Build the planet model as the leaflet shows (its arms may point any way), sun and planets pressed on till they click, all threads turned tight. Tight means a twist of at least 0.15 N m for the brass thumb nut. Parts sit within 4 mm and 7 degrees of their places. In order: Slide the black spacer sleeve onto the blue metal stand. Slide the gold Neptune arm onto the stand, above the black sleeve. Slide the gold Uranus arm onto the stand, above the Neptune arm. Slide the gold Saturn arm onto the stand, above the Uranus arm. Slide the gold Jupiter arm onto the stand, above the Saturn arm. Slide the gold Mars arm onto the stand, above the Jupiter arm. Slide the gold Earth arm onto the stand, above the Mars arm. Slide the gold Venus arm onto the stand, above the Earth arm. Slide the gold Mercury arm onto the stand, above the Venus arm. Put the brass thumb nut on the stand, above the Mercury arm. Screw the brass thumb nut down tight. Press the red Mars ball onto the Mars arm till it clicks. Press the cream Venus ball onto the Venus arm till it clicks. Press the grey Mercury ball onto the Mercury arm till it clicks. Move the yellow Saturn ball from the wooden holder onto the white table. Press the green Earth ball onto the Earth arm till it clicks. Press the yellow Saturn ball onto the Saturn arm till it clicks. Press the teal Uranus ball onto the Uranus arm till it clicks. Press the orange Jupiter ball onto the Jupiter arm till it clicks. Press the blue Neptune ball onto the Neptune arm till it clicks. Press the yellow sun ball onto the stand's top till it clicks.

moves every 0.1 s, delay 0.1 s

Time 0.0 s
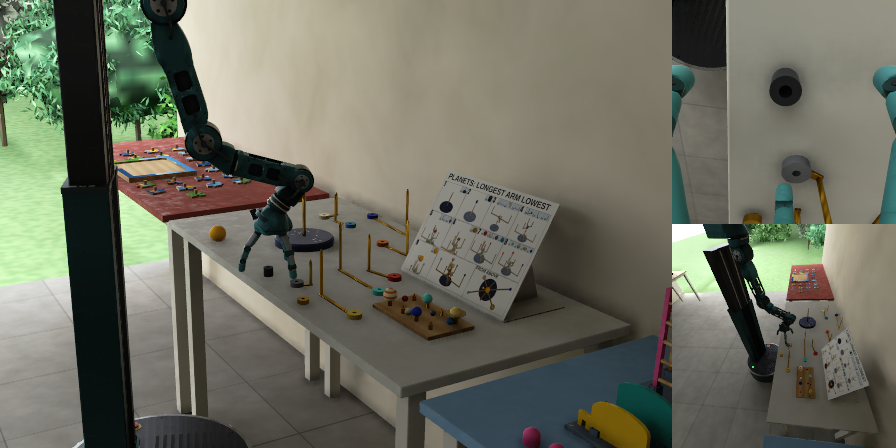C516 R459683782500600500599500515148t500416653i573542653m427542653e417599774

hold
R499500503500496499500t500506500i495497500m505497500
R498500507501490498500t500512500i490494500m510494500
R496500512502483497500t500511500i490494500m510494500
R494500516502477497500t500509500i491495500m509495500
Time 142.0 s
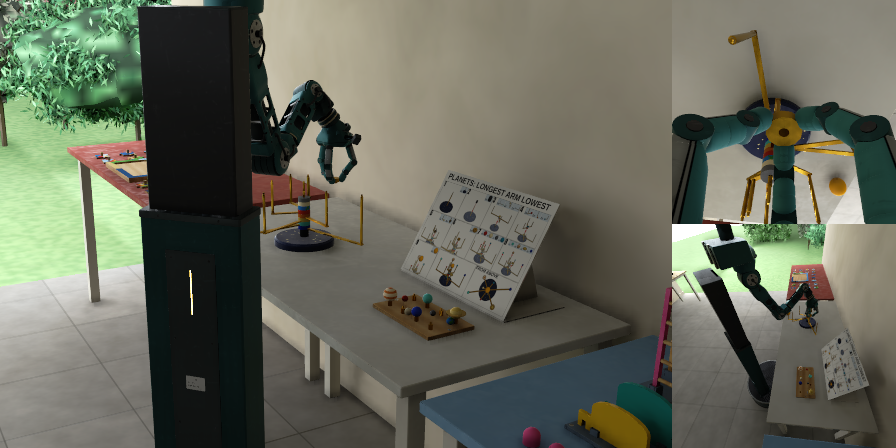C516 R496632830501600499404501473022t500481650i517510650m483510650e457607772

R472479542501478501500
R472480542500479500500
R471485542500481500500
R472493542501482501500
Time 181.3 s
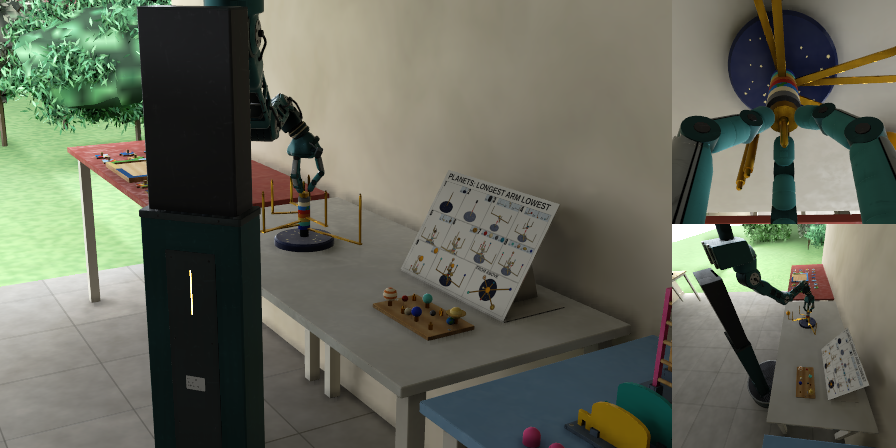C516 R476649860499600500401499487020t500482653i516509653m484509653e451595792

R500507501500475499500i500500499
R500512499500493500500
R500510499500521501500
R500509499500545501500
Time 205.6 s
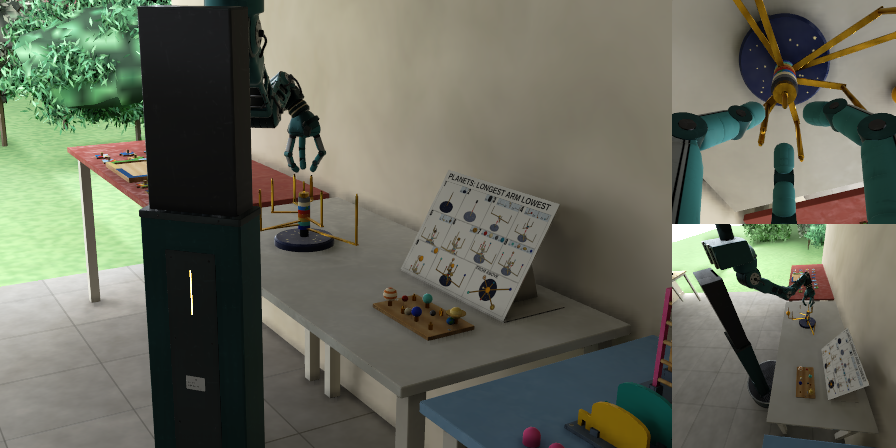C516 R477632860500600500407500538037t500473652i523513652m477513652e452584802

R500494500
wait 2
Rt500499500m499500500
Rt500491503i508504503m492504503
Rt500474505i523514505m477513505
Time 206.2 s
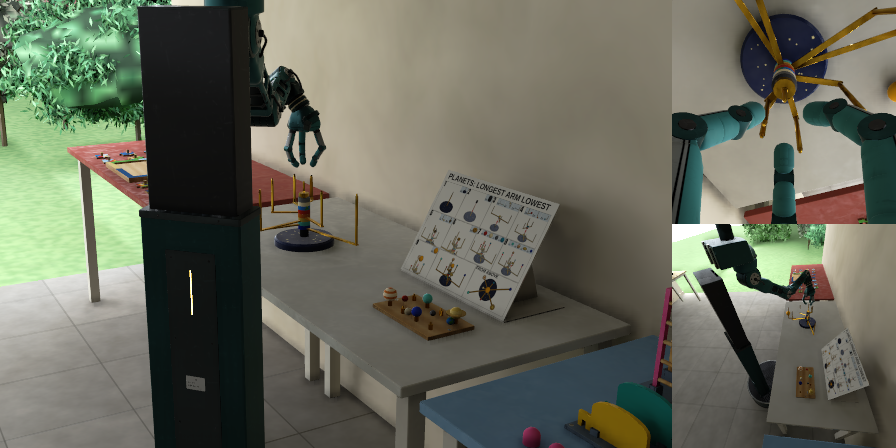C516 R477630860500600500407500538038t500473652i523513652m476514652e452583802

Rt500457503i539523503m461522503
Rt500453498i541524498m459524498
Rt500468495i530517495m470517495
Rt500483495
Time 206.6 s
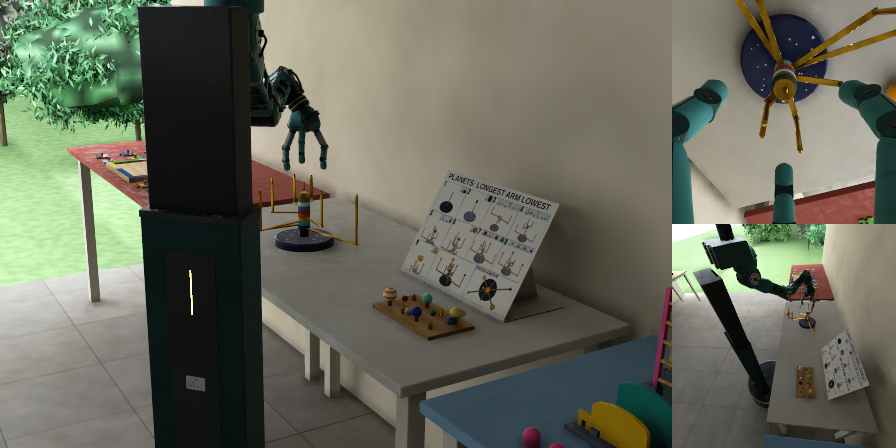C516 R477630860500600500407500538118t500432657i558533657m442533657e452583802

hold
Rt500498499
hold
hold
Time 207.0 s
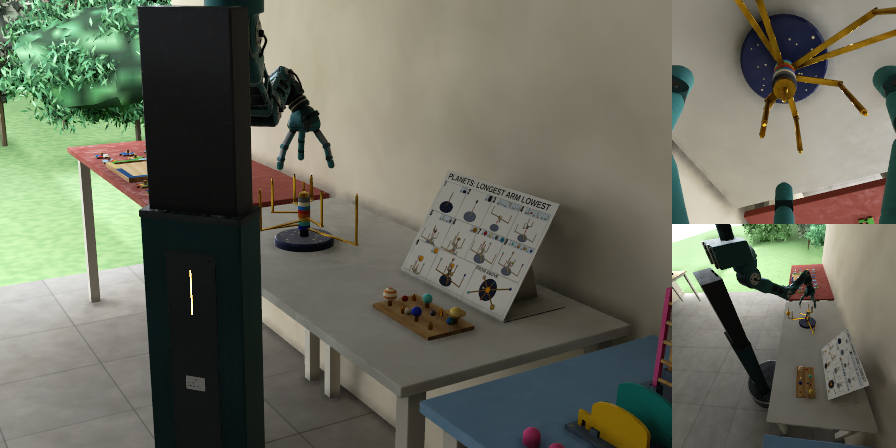C516 R477630860500600500407500538148t500415652i573542653m427542653e452583802

R506500494500497500500t500506500i498499500m502499499
R513501487500495500500t500512501i493496500m507496500
R521502478500492500500t500513500i490494500m510494500
R527502472500489500500t500510500i490494500m510494500
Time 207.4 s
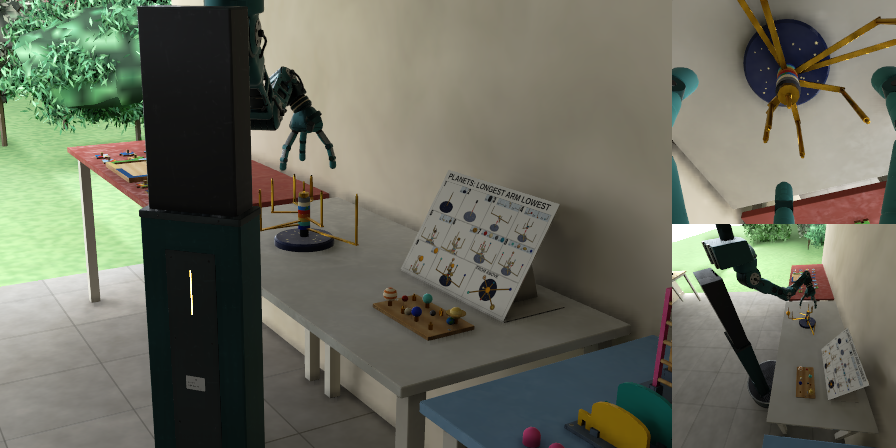C516 R479630858500600500406500534144t500421652i570541653m430540653e453586800

R532502466500488500500t500506500i490494500m509495500
R535501464500488500500t500504500i490494500m509495500
R537501463500490500500t500504500i490494500m509495500
R537499463500493500500t500505500i490494500m509495500
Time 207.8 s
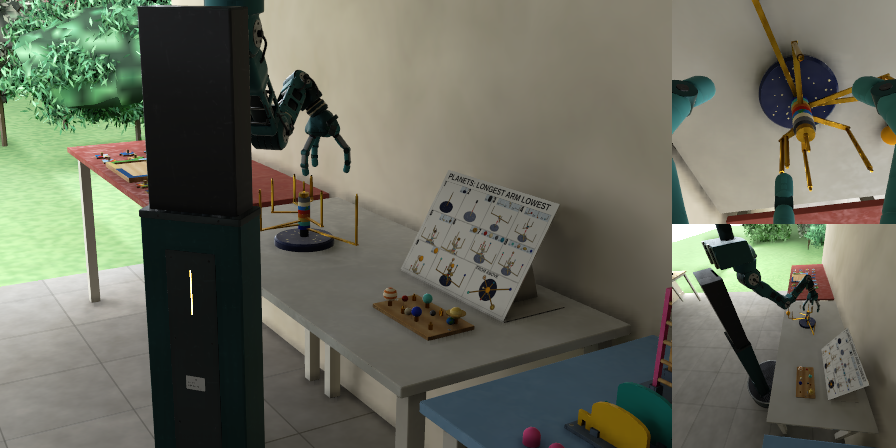C516 R494631842500600500401500516115t500433653i556532653m444533653e459599785

R538498464t500507500i490494500m509495500
R539499466t500508500i490494500m510494500
R539504467499503500500t500509500i490494500m510494500
R538509467499507499500t500508500i490494495m510494498
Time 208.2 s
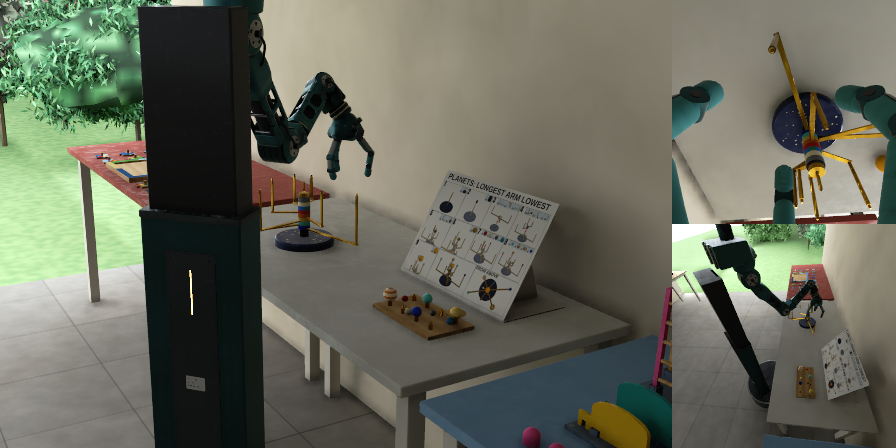C516 R508630828499600500401499511095t500440653i545526653m453527653e464602777

R537512465500510499500t500508500i490494490m510494492
R535514464500511499500t500508500i490494486m510494488
R532515462500511500500t500511497i490494488m511494486
R527517460500510500500t500512492i490494493m510494491
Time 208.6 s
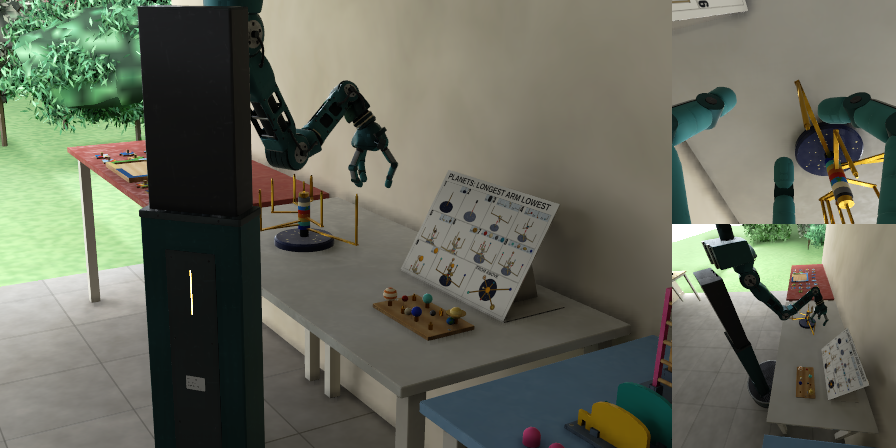C516 R526636811500600500403500526064t500451653i530517641m468518644e471605768

R519519457500509499500t500512489i491495497m509495495
R512520455499508499500t500512487i495497499m508495498
R507522454499508500500t500511491i495497500m505497499
R504524454500508500500t500508495m505497500
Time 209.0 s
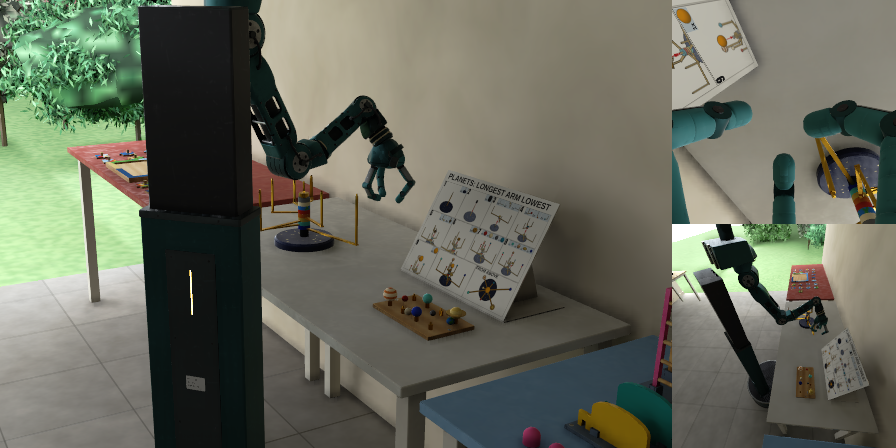C516 R533644792500600500408500538038t500467639i521512636m479512637e469609757

R504526455500510499500t500506498
R505527456500512499500t500505500m502499500
R506529457499515500500t500505500
R507529458499516500500t500503500i498499499m502499499
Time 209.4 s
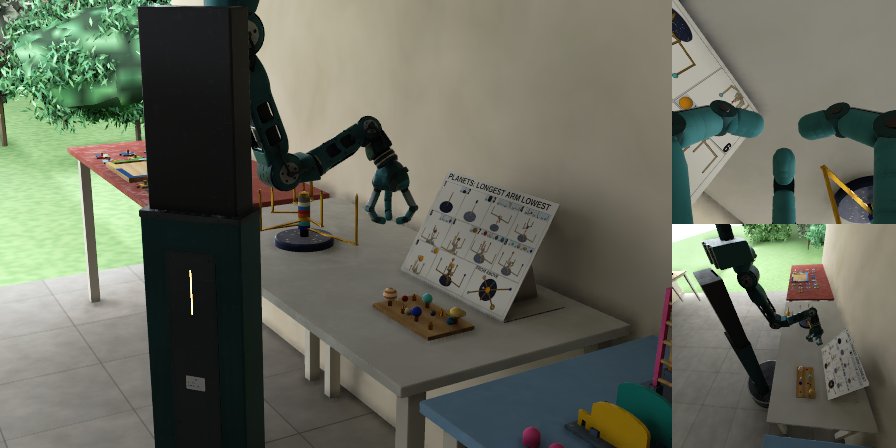C516 R534654775500600500414500550028t500475636i518511637m482510637e465612749

R508529458500517500500t500505497i494496496m506497496
R508529457500518499500t500500499i499499499m501500499
R509528457499518499500t500501501i501501501m498501501
R509527458499518500500
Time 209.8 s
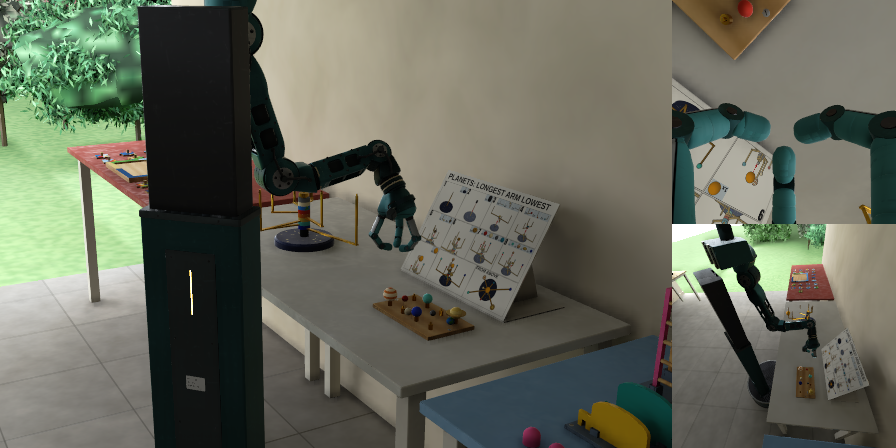C516 R538668754500600500432499573021t500479635i515509635m485509635e464613743

R508525462499517500500t500501501
R507521467499515499500
R505516475500511499500
R503511482500508500500
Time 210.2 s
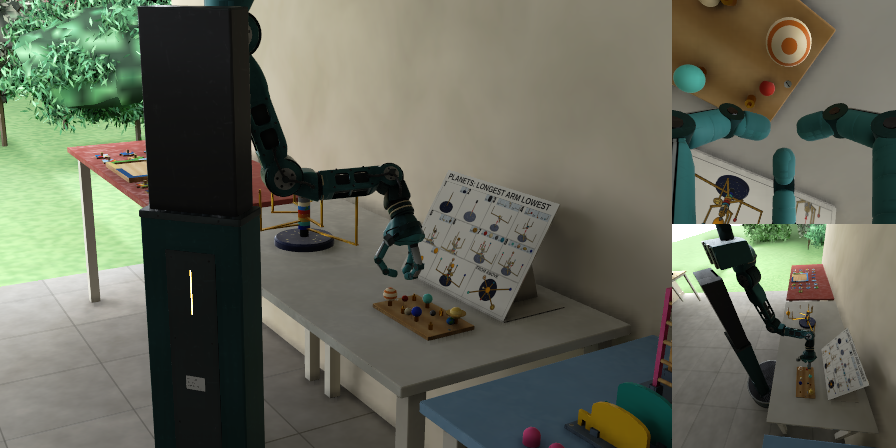C516 R540678740499600500449500586024t500479637i517510637m482510636e468613741

R501505491
hold
R500500500
hold
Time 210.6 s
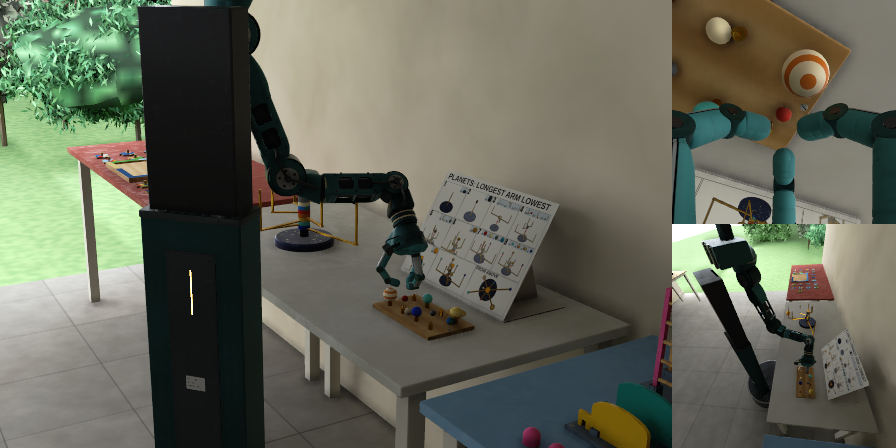C516 R541681735499600500455499589024t500479637i518510637m482510636e469612740

R500500501t500497500i502501500m498501500
R497500508t500492500i507504500m493504500
R494501515499499499500t500489501i509505500m491505500
R493501518t500492500
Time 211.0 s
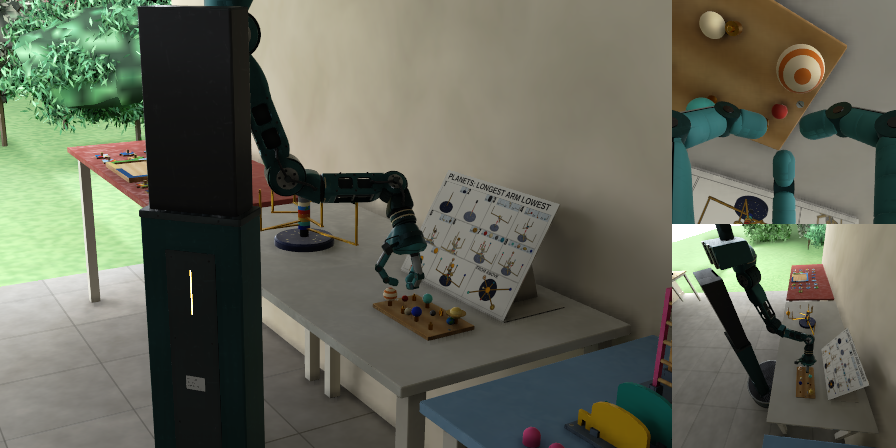C516 R540681738500600500455500589037t500472637i523513637m477513636e468613741

R494500517500499500500
R497500511i502501500
hold
hold
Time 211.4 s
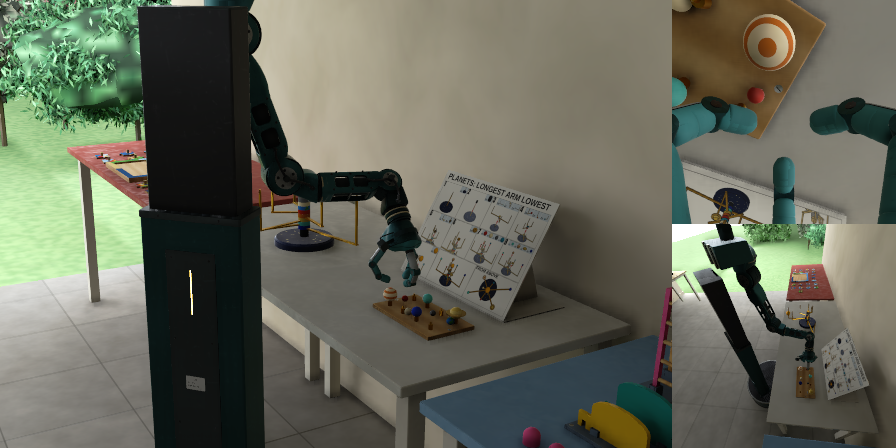C516 R539681743500600499454501589046t500468637i527515637m473516637e468613742

hold
R500505500
R500510500501499500500
R500511500
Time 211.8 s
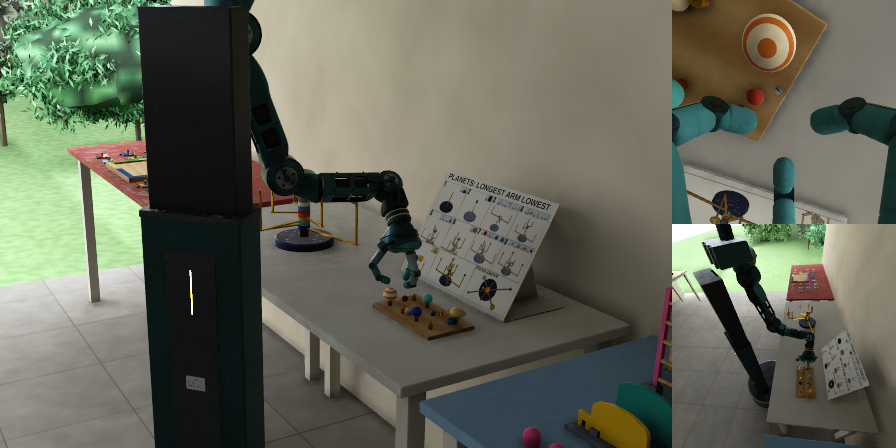C516 R539683743500600500453500588046t500468637i527516637m473516637e468613742

R500510500
R500508500
R499505500
R499503500
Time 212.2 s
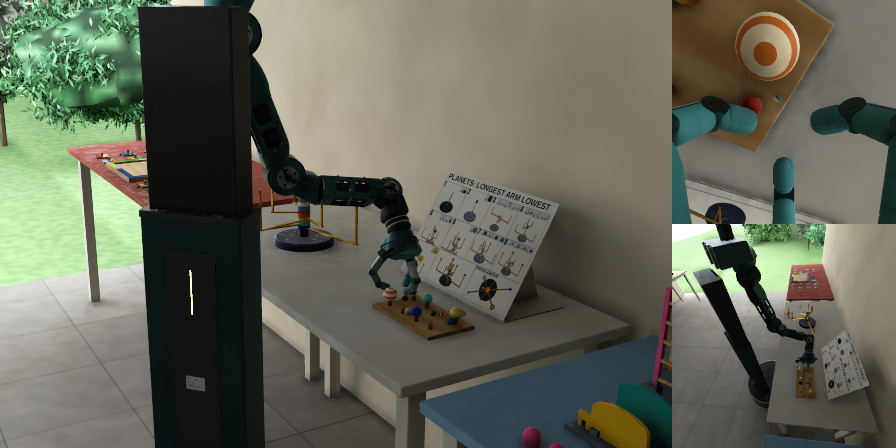C516 R539687743500600500453500588046t500468637i527516637m473516637e469612742

R499503499
hold
hold
R499501499
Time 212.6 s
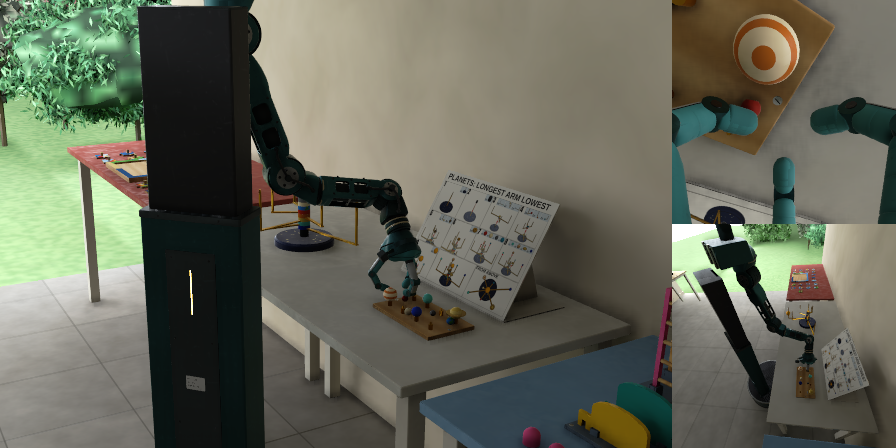C516 R539687742500600500453500588046t500469636i527516637m473516637e469612742

R498501498
R498501498
R497501498
R497501497
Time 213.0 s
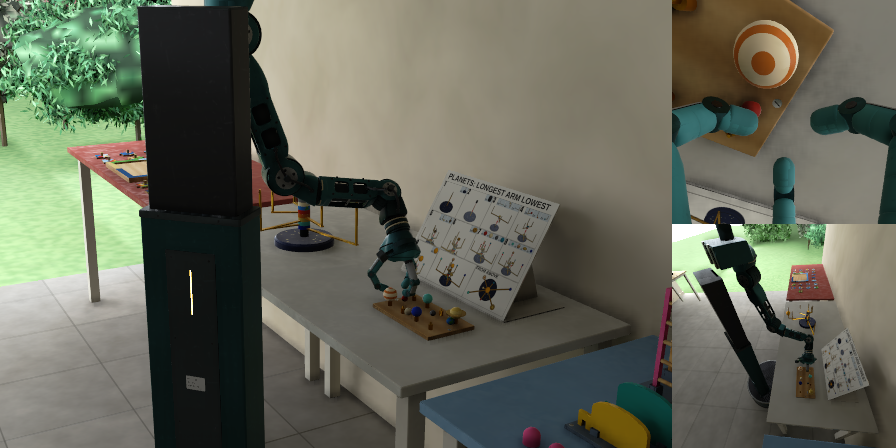C516 R538687742500600500453500588045t500469636i527516637m473516637e468613741

hold
R498501498t500499502
R497501497
R497502497t500498502
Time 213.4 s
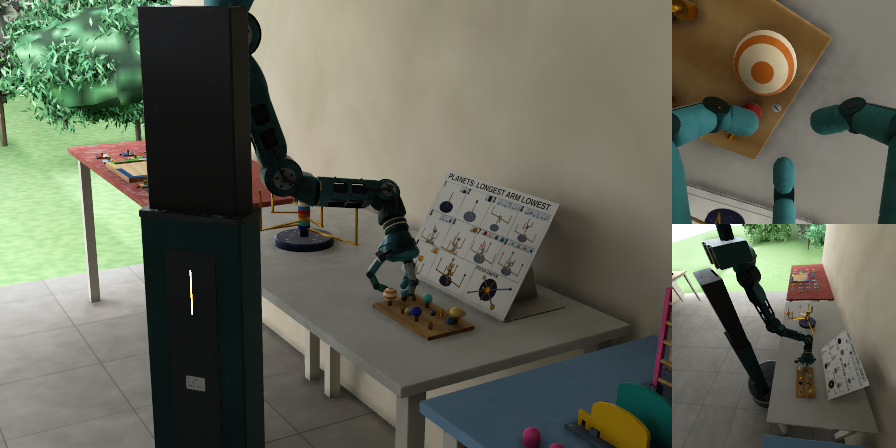C516 R537687741500600500453500588045t500470636i527516637m473516637e467613741

R497502498
R498502498
R498502498t500498502
hold
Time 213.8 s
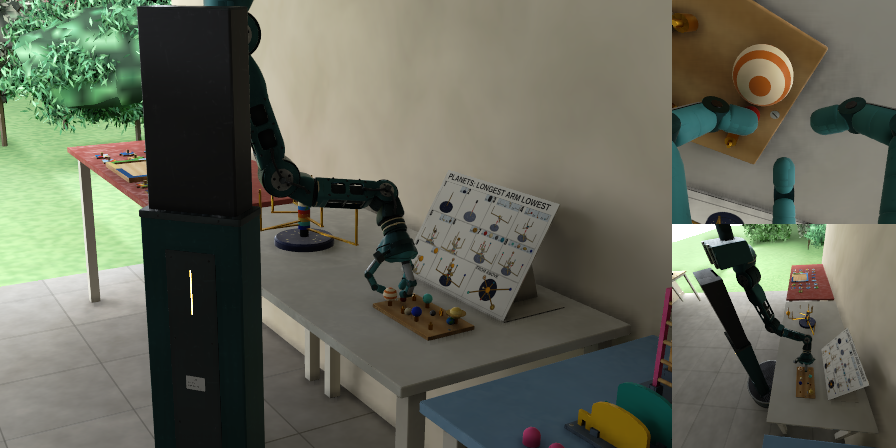C516 R536687740500600500453500588046t500469636i527516637m473516637e466613741

Rt500498502
R500499500
R500496500
R500492500
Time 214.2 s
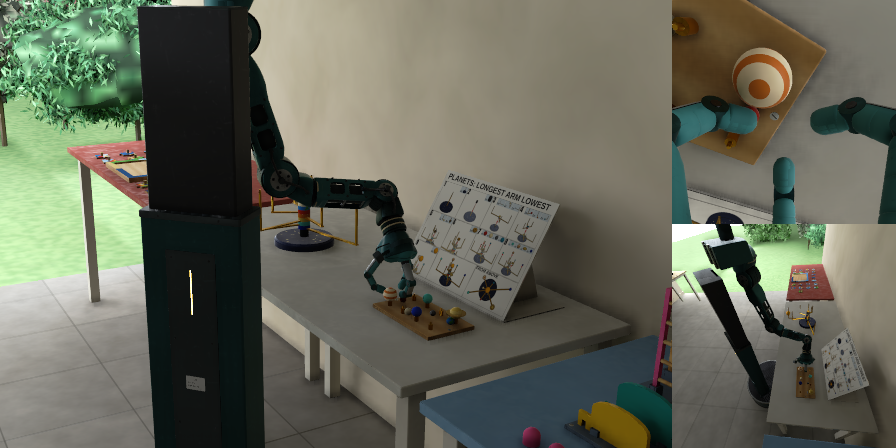C516 R536686740500600500453500588047t500467638i527516637m473516637e465614740

R500487499t500500499
R503481495t500501499
R507478491
R510485487t500501499
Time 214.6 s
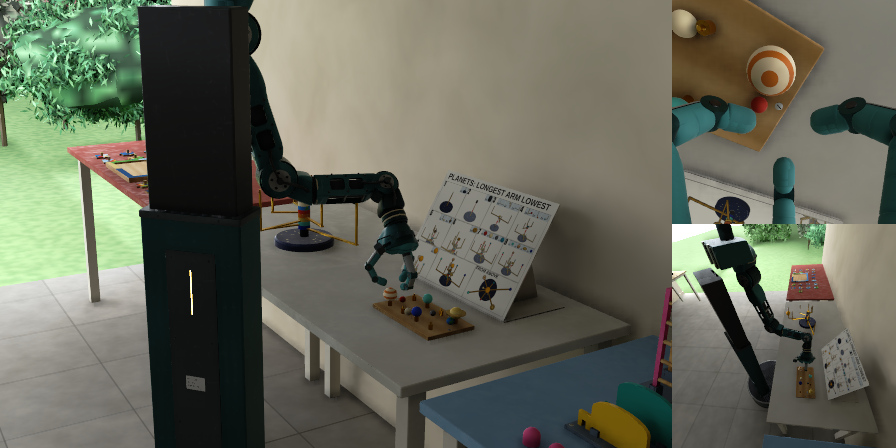C516 R537679738500600500453500588046t500468637i527516637m473516637e465614740

R511494485
R507499490
R503500497
hold
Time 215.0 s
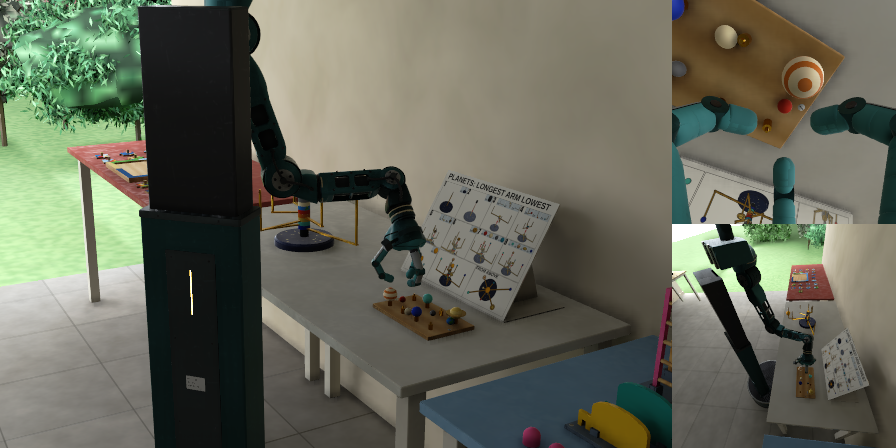C516 R540678733500600501453499588046t500469636i527516637m473516637e467613739

hold
Rt500502500i497498500m502499500
Rt500507500i492496500m507496500
Rt500505501i496498500m504498500
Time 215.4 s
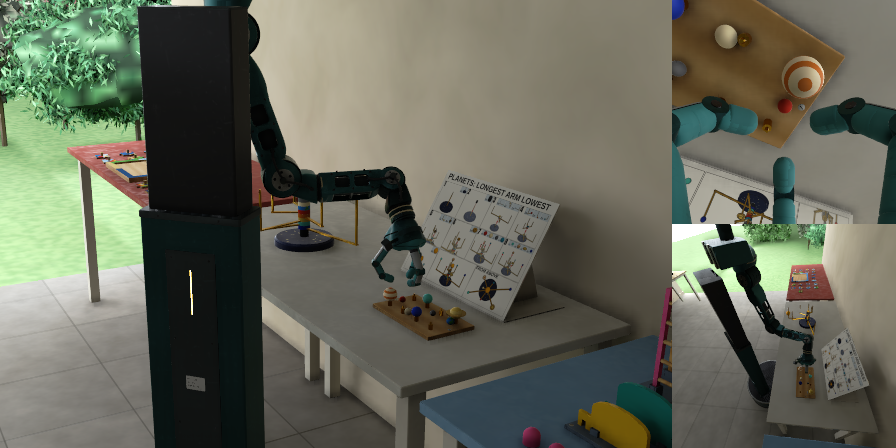C516 R540677734500600500453500588041t500471636i524514637m475514637e467613739

Rt500505498i492496496m508495496
Rt500501500i498499500m502499500
Rt500503500i497498501m504498501
Ri499499502m502499502
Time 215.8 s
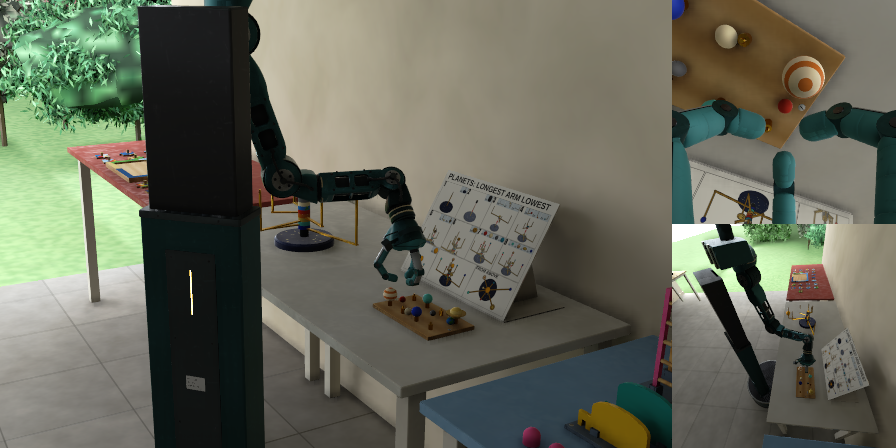C516 R540678734500600500453500588030t500475636i519511636m480511636e467613739

Rt500504500
Rt500505497i492495495m508496495
Rt500512493i484491489m516491489
Rt500501500i498499499m501499499
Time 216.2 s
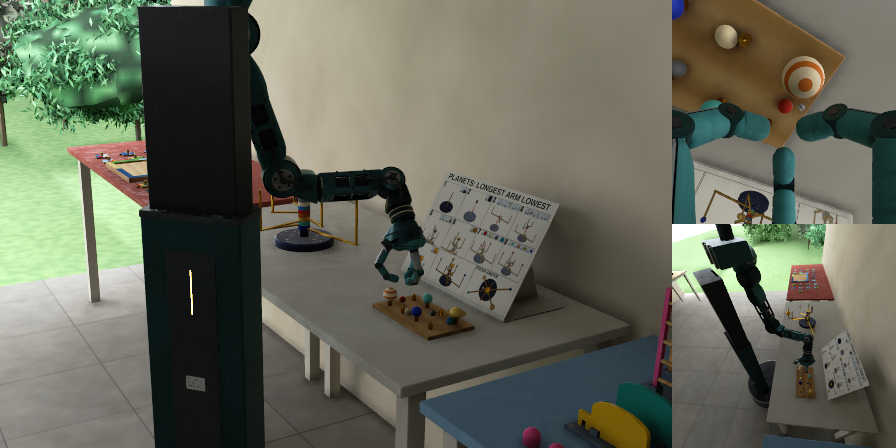C516 R540678734500600500453500588020t500480635i515509635m485509634e467613739

Rt500497503i506503504m494503504
R500500499
hold
hold
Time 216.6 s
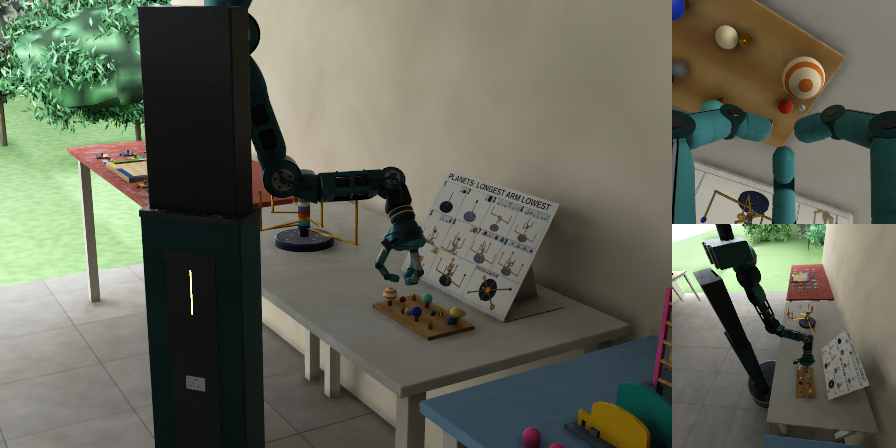C516 R540678733500600500453500588023t500479637i517510636m483510636e467613739

hold
R498508501500504500500
R498516501499508500500
R499522501499507500500
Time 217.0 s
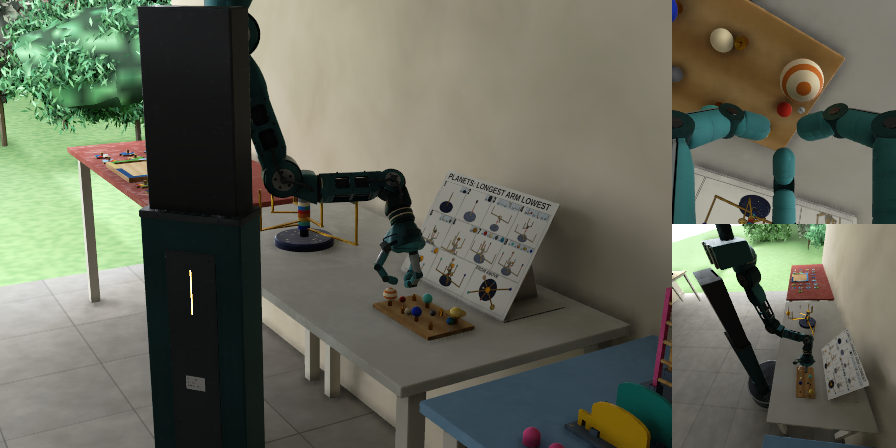C516 R540681733500600500458500591024t500479637i518510637m482510636e468613739

R500525500500504500500
R500522500
R500516500
R500508500
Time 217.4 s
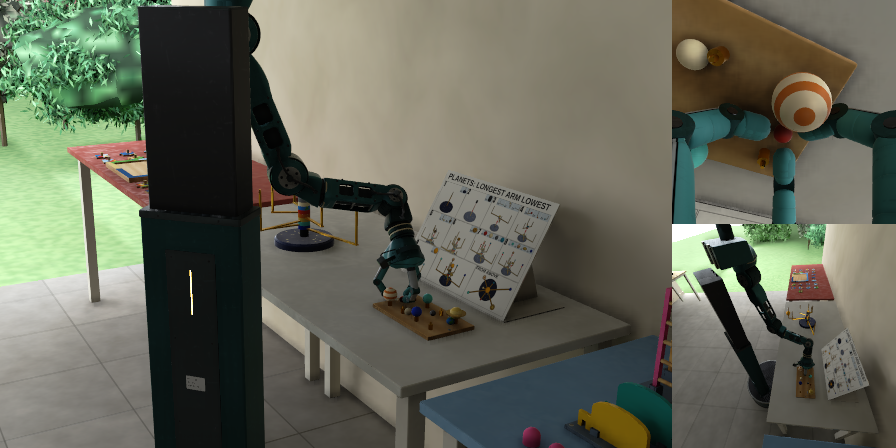C516 R540690734500600500462500592024t500479637i518510637m482510636e471612740

R499503500
hold
hold
Rt500505500i496498500m504498500
hold
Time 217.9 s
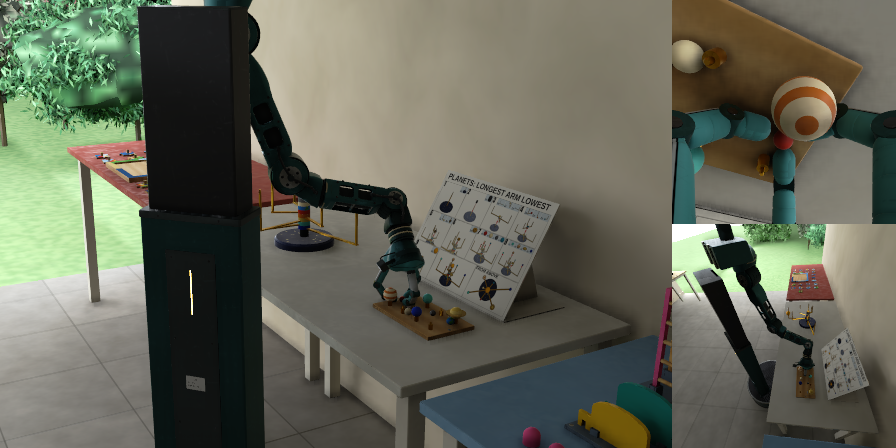C516 R540691734500600500461500592023t500480636i517510636m483510636e471612740

Rt500505500i496498500m504498500
Rt500504500i496498500m504498500
Rt500503500i496498500m504498500
Rt500499500i496498500m500500501
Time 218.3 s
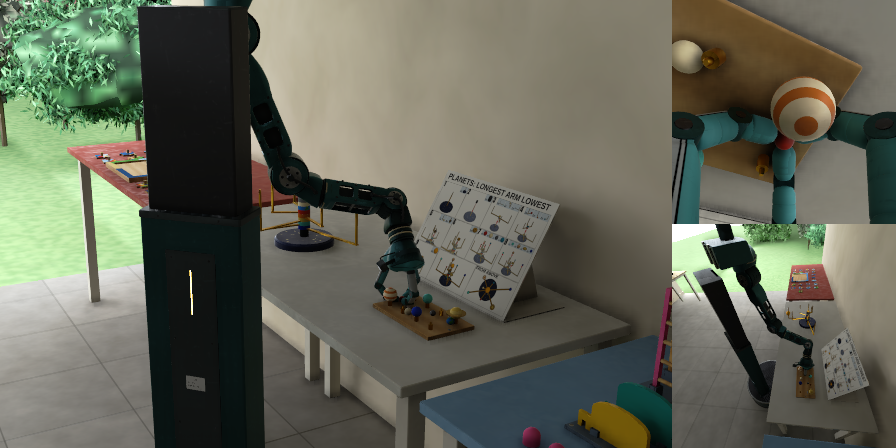C516 R540691734500600500461500592013t500486636i513507636m487508636e471612740

Rt500500499i498499499m502499499
Rt500502498i497498497m504498497
R500496500
R500487499
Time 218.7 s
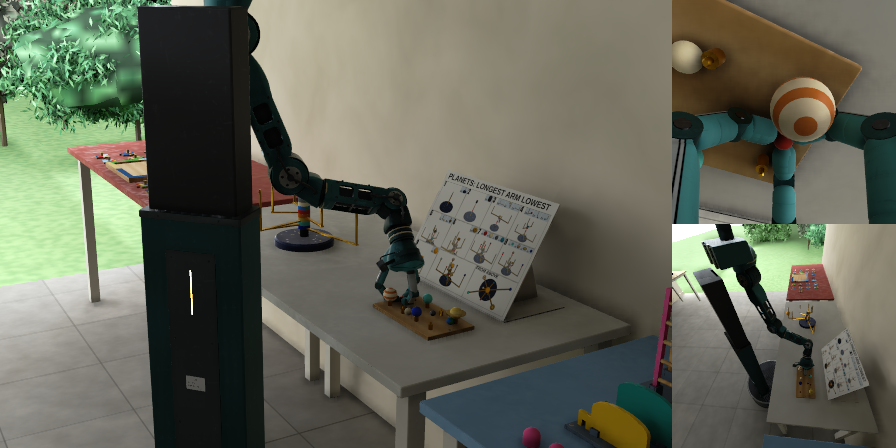C516 R539690734500600500462500592012t500485636i512507636m487507636e471612740

R497476503500499500500
R491468511500497500500
R483468522500494500500
R476472533500492500500
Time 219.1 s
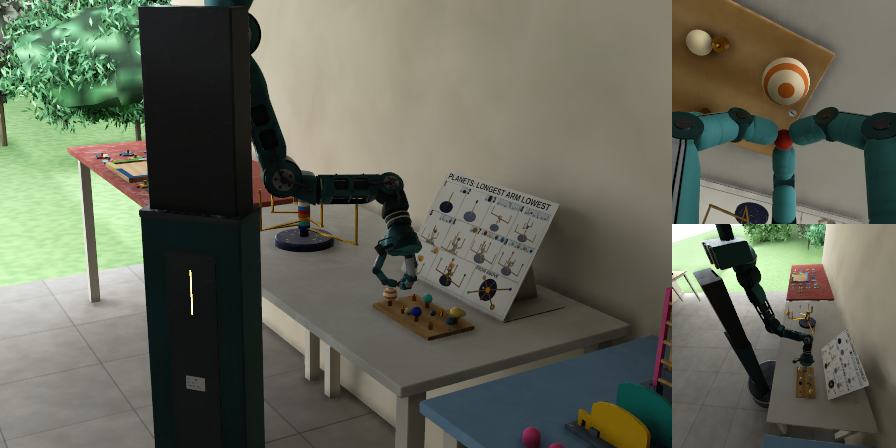C516 R536678738501600500458500591012t500486636i512507635m487507636e464614740

R471477540500491501500
R470481543500489501500
R470484544500488501500
R469484544500487501500
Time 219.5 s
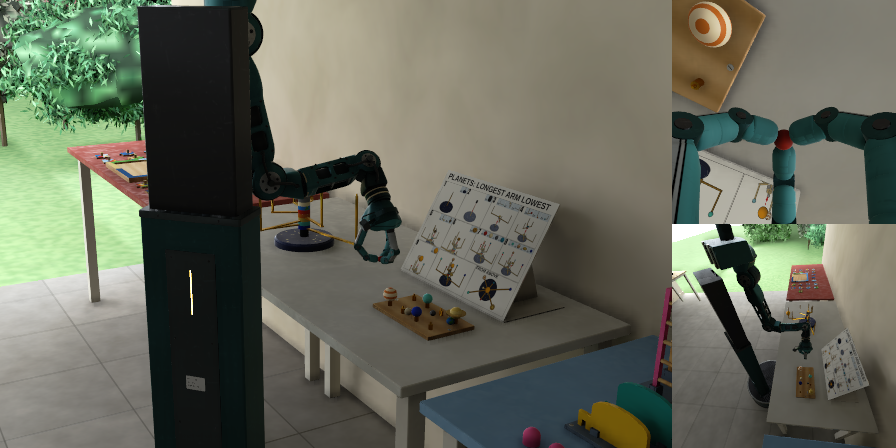C516 R524669756501600499444501583012t500486636i512507635m487507636e455616741

R468484544501486501500
R469484543501486501500
R469484543501486501500
R469484544500485501500
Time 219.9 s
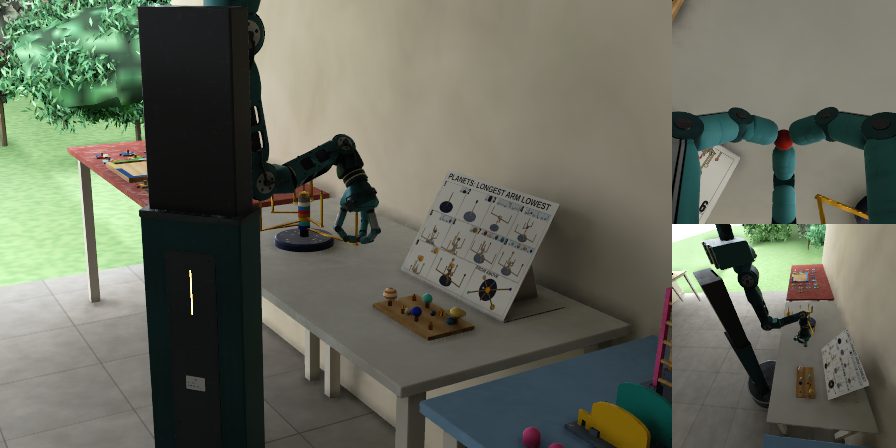C516 R513663772501600499430501572012t500486636i512507635m487507636e451616742

R469484544500484501500
R469484544501483501500
R469484544501484501500
R469483544501484501500
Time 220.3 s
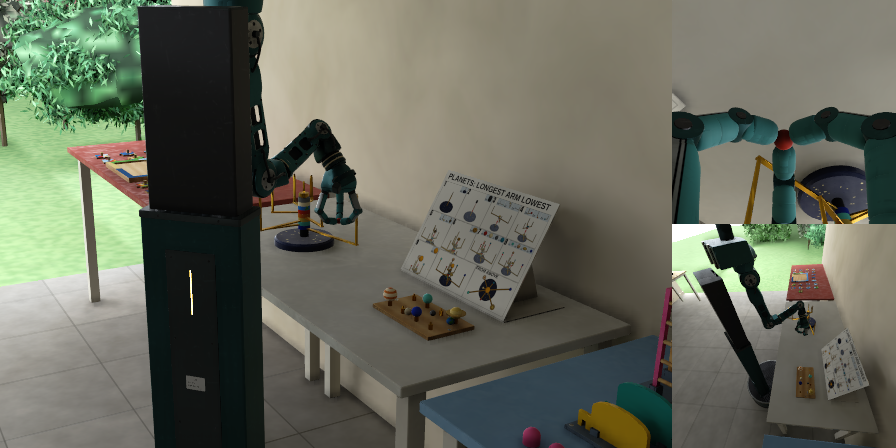C516 R498655793501600499414501551012t500486636i512507635m487507636e450615748

R469483544500484501500
R469484544500484501500
R469484544501484501500
R469484544501484500500
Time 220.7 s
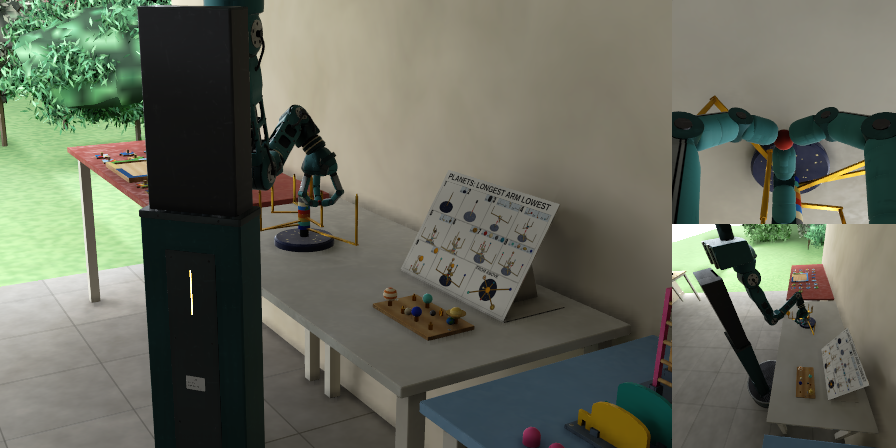C516 R487649810500600499405501533012t500486636i512507635m487507636e450614756

R469483543500485500500i498498499m503497498
R469483543500486501500i498498499m503497497
R470484543501487501500i498498499m503497497
R470484543501487501500i498498498m503497497
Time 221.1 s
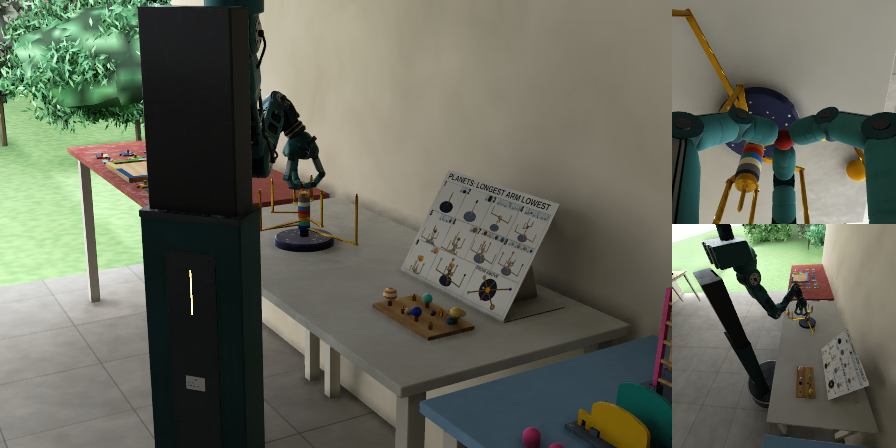C516 R472641831501600499400501509012t500486636i512507636m488507635e447608772

R469483543500488500500i498498498m502497498
R469484543500489500500i498498498m502497498
R471487541501490501500i498498498m502497498
R473492537501492501500i498498498m502497498
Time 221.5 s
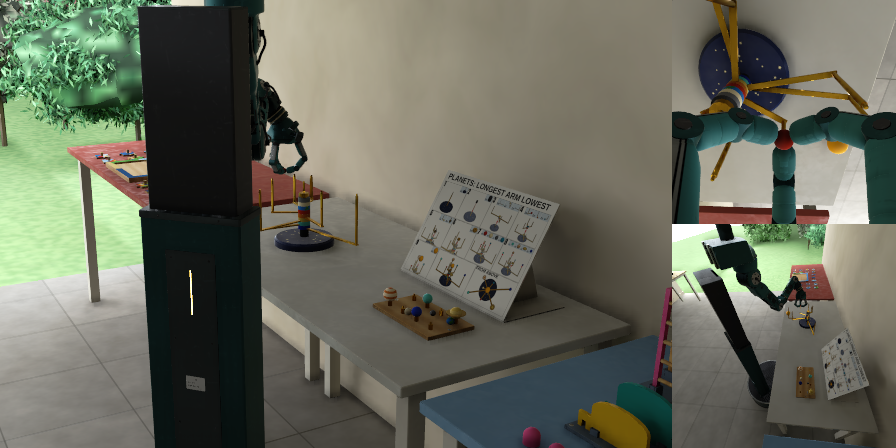C516 R460635850500600499400500492012t500486636i512507636m488507635e442599787

R478499530501494500500i498498498m502497498
R486507520501496500500i498498499m502497499
R493509510i498498499m502497499
R498505503501499500500i498498499m502497499
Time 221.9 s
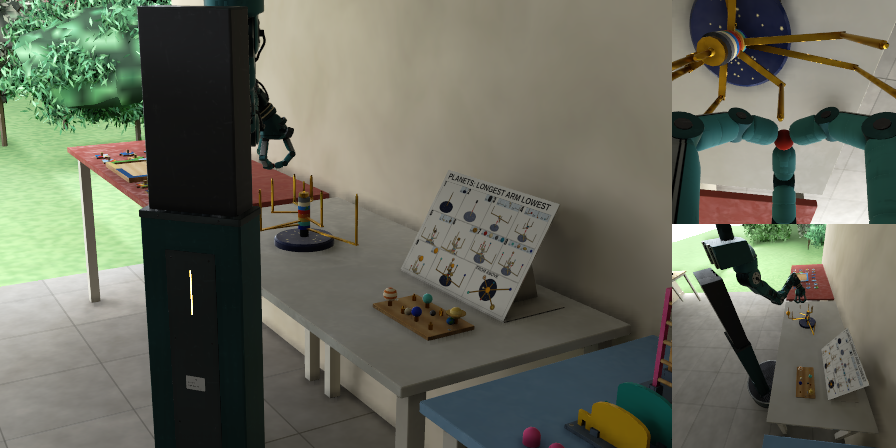C516 R453637859501600499401500486012t500486635i512507636m487507636e439594793

Ri498497498m503497498
Ri498497498m503497498
Ri498497498m502497498
R500505501500500501500i498497498m502497498
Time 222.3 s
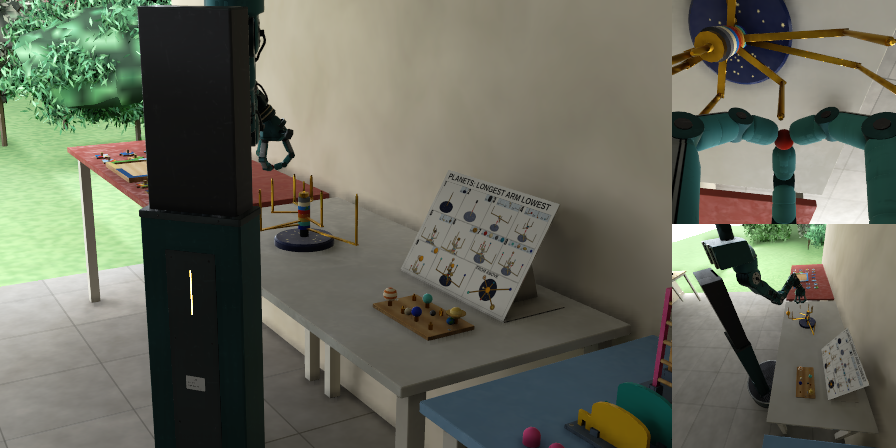C516 R453637859501600500401501485012t500486635i512507636m488507636e439594793

R501512503i498497499m502497498
R501515503i498497499m502497498
R501513502i498497499m502497498
R500511500i498497498m502497498
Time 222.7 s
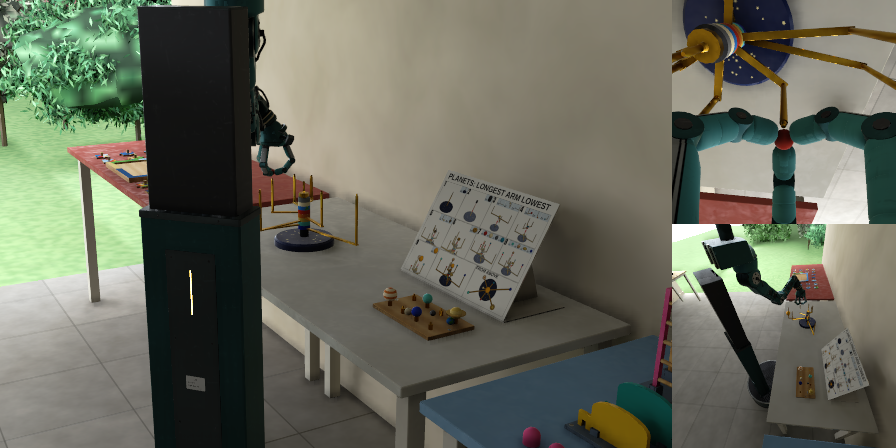C516 R453642860500600500401500485012t500486635i512507636m488507636e439594793

R500509500i498497498m502497498
R500506500i498497498m502497498
R500503500i498497498m502497498
Ri498497498m502497498
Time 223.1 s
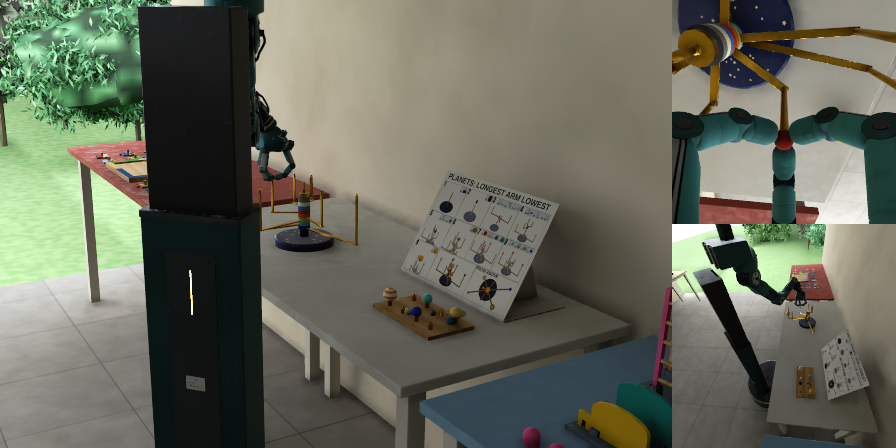C516 R453645860500600500401500485012t500486635i512507636m488507636e440595792

Ri498497498m502497498
Ri498497498m502497498
Rt500501499i499499499m501498499
Rt500500501i500500501m501500500
Rt500499500i501500500m499500500
Rt500498500i502501500m498501500
Rt500497500m498501500
Ri502501500m498501500
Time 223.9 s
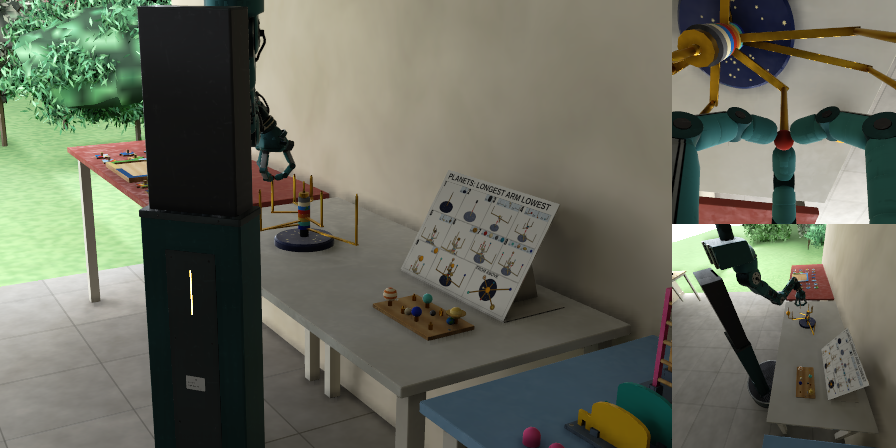C516 R453645860500600500401500485015t500484636i513508636m486508636e440595792

Ri502501500
Rt500499500i502501500
R500495500m499501500
R500486500
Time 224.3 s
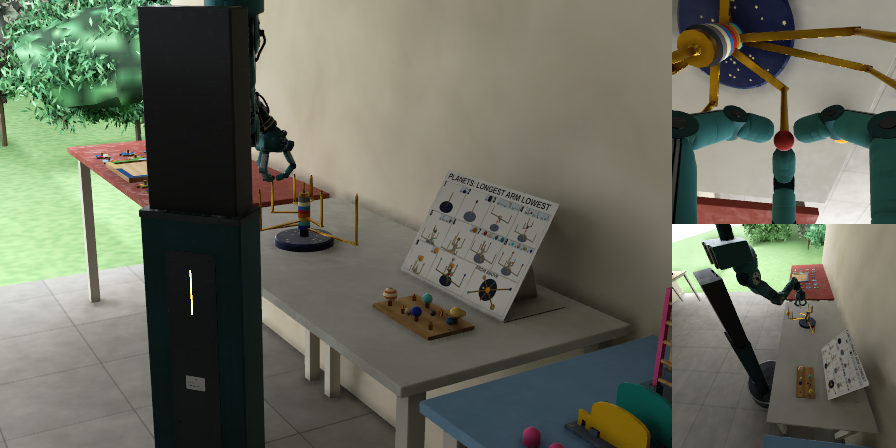C516 R453644860500600500401500485019t500482636i516509636m484509636e439595792

R500484500t500499501i501500501
Rm500500501
hold
R500500500
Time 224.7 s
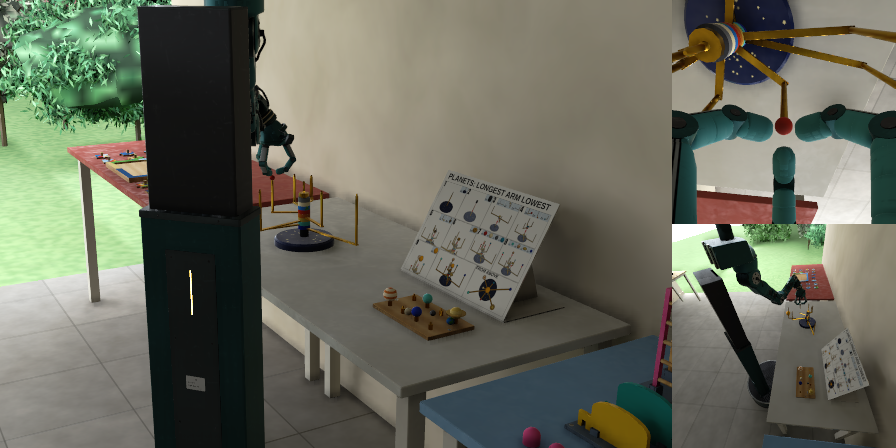C516 R453640860500600500401500485021t500481637i516509637m484509637e439594793

hold
Rt500505500i495497500m505497500
hold
Rt500505500
Rt500505500i495497500m505497500
Rt500504500i495497500m505497500
